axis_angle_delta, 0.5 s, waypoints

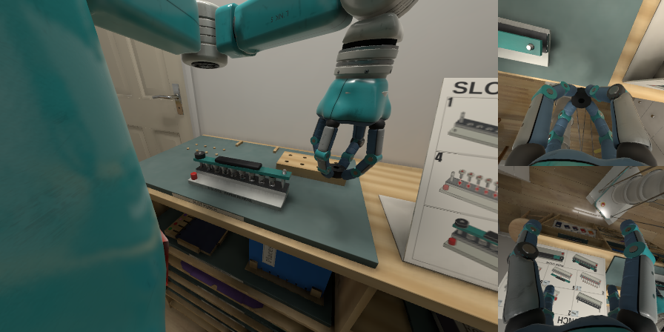R 383 -168 317, 0 0 -100, 0 100 0, 126, tips 0 -73 123, 72 0 123, 0 72 123, -72 0 123. L 375 186 139, 1 -1 -100, 100 -4 1, 21, tips 0 17 122, 17 0 122, 0 -17 123, -18 0 122. Base. Head 55 28. Camera 129 75 266, 51 72 -47, 82 -57 0

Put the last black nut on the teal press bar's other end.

right position: -0.1 0.0 0.0; rotation: -0.64 -0.73 0.25 0.3
left position: -0.3 4.1 0.0; rotation: -0.01 0.00 1.00 50.7; gripper: 0.7; thumb: 0.0 -1.0 -0.4; index: -1.5 0.0 -0.7; middle: 0.0 1.6 -0.7; ring: 1.5 0.0 -0.7
base: 0.0 0.0 0.0
head: -0.1 0.0
